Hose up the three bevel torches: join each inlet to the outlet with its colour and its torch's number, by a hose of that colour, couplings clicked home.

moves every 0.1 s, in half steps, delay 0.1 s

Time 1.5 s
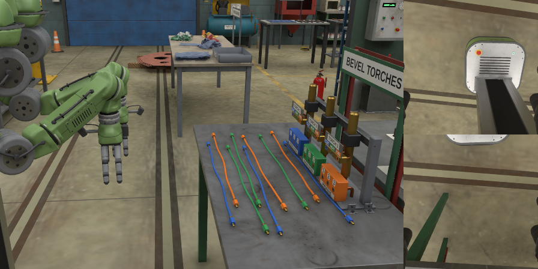C521 R434636530500600500481500598126t518426647i518574647m482574647r482426647e382601480 L428641589500600500519500402126t518574647i518426647m482426647r482574647e355600577

R498500499 L498500499
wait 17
R501502496500502500500 L500502500500502500500t500499500i500501500m500501500r500499500
R511516485500512500500t500506500i500494500m500494500r500506500e500500500 L508516500500516500500t500494500i500506500m500506500r500494500e512524502
R522530471500524500500t500512500i500489500m500489500r500511500e497498497 L520530504500532500500t500488500i500512500m500512500r500488500e522540503
R535532454501538498500i500489500m500489500r500511500 L529530509500550500500t500488500i500512500m500512500r500488500
R542522444501546496500t500509499i500489499m500489499r500511499 L533522514500562500500t500491500i500511500m500511500r500489500
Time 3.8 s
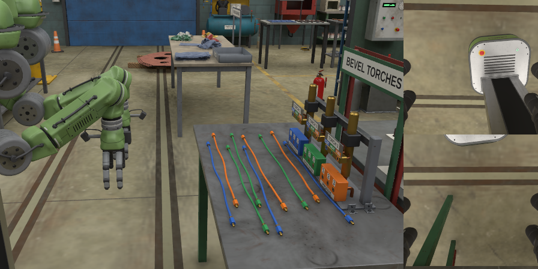C521 R437640526499600500492500600115t518435647i518566647m482566647r482435647e381601479 L431645590500600500504500400114t518565647i518435647m482435647r482565647e358604577

R546520439501550498500t500506500i500489500m500489500r500511500 L531518522500568500500t500494500i500511500m500511500r500489500
R546520439499550497500t500505500i500489500m500489500r500511500e503510505 L527516527500568500500t500495500i500511500m500511500r500489500e530510505
R546520439499550497500t500506500i500488500m500488500r500512500 L523514532500568500500t500495500i500511500m500511500r500489500e524500505
R544518440499550497500t500507500i500489498m500489498r500511498e503506503 L518512535503568499500t500494500i500511498m500511498r500489498e521500507
R544518438499550497500t500508500i500489494m500489494r500511494e505500504 L515512538503568499500t500492500i500511494m500511494r500489494e519506506
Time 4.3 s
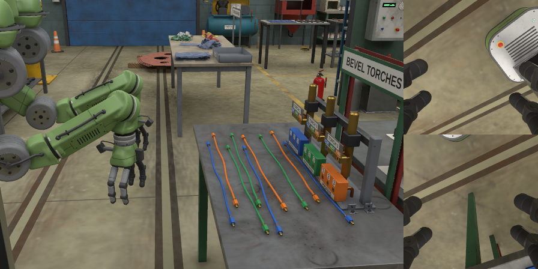C521 R449645510501600500536499593088t518445647i518549647m482549647r482451647e381605480 L438650596499600500447499415088t518555647i518451647m482451647r482549647e366608579

R544516440499550497500t500508500i500488488m500488488r500512488e505492504 L513508540503568499500t500492500i500512489m500512489r500488489e519504508
R546518441498550499500t500508499i500487486m500487486r500513486 L508510540502568501500t500491498i500513486m500513486r500487486
R546518441496550499500t500509494i500489489m500489489r500511489 L508508542502568501500t500491494i500511489m500511489r500489489
R546520439496550499500t500509491i500489494m500489494r500511494 L506508542500568500500t500491491i500510494m500510494r500490494
R546518439497550497500t500510488i500490498m500490498r500510498 L505504544501568498500t500491488i500509498m500509498r500491498e516510509
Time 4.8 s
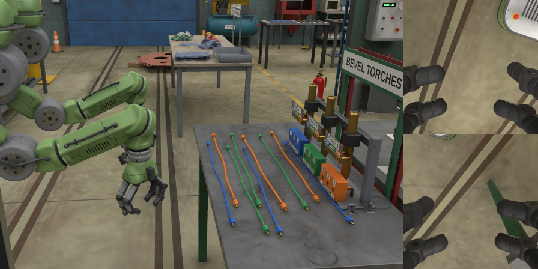C521 R461650495501600498573500569056t518458644i518530631m482530631r482470631e386605482 L442653607499600501408500460055t518541643i518470632m482470632r482530632e372610581

R546518439499550497500t500511489i500495500m500495500r500505500 L502504542503568499500t500489489i500506500m500506500r500494500
R544518440499550497500t500510492i500495500m500495500r500505500 L502504542503568499500t500490493i500505500m500505500r500495500
R541516443499546497500t500508496i500496500m500496500r500504500 L502504542502568501500t500492497i500505500m500505500r500495500
R537514447497542497500t500508499i500496500m500496500r500504500e522508496 L502506542502568501500t500492499e515508513
R533512456496536499500t500506500 L502506542503568499500
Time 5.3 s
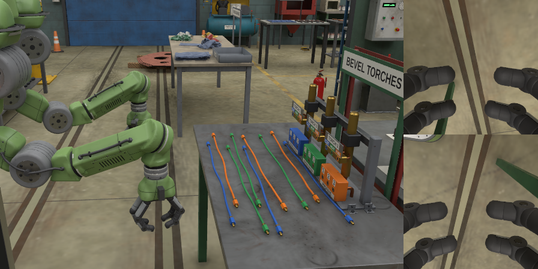C521 R473655480501600497595500532032t518473630i518521631m482521631r482479631e396610482 L443654618500600502402500520031t518527631i518479631m482479631r482521631e376614584

R525508468498528499500t500505500 L501504544503568499500t500495500
R512504483500516500500t500504500 L501504544503568499500t500496500
Rt500501499i500496499m500496499r500504499 L499504544503568499500t500500499i500502499m500502499r500498499
Rt500504498i500491496m500491496r500509496 L499504544503568499500t500497497i500508496m500508496r500492496
Rt500501500i500501500m500501500r500499500 L500504542502568501500t500499500i500499500m500499500r500501500
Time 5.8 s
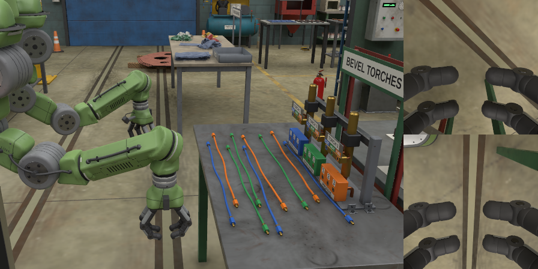C521 R477657474500600496599500515020t518480630i518516630m482516630r482484630e401610480 L444656631503600502435500576021t518520630i518483630m482483630r482517630e380617589

Ri500503501m500503501r500497501 L502504540500564500500i500498501m500498501r500502501
L501502536501558498500
L501502532503548499500
L499502523503538499500
L498500512501522498500
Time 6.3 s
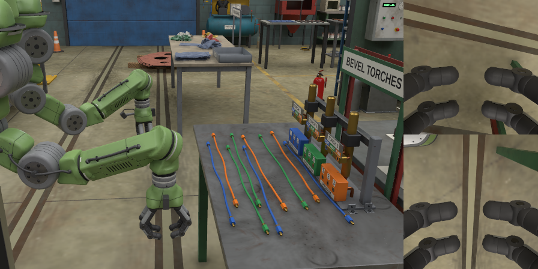C521 R477657474500600496599500515022t518481630i518519630m482519630r482481630e401610481 L444657639504600501475500597022t518519631i518481631m482481631r482519631e384619593

hold
hold
R499500497
hold
Re506534500
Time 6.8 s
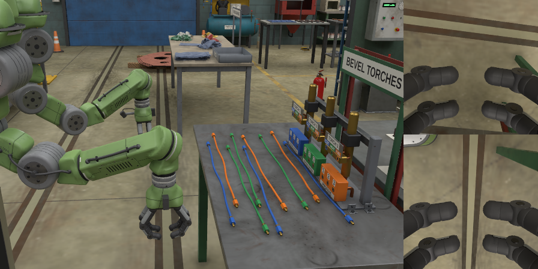C521 R477657474500600496599500515022t518481630i518519630m482519630r482481630e401610480 L444657640504600500481500598022t518519631i518481631m482481631r482519631e384619594

L499498497
hold
Re504524501 L496498499
Re504524501
hold
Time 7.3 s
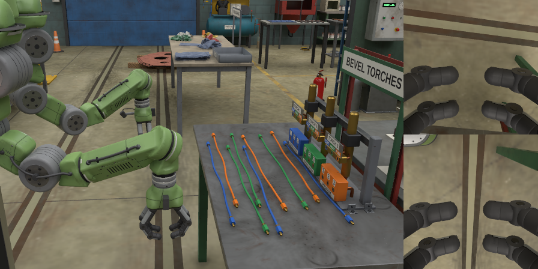C521 R477657474500600496599500515022t518481630i518519630m482519630r482481630e402612480 L444657640504600500481500598022t518519631i518481631m482481631r482519631e384619594

B501501500
B506503499
B512507499
B519510498
B525514498
